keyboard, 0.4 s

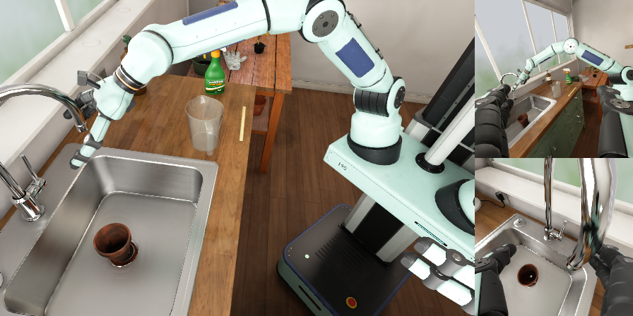R -341 489 501, -68 68 -27, -37 0 93, 139, tips 0 -82 177, 15 80 178, -15 80 178. L 317 316 188, -54 7 84, 84 13 53, 152, tips 0 92 177, 15 -91 178, -15 -91 178. Camera 1615, 6 73 68, 100 -8 0

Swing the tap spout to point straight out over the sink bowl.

R> d19 s35 q2
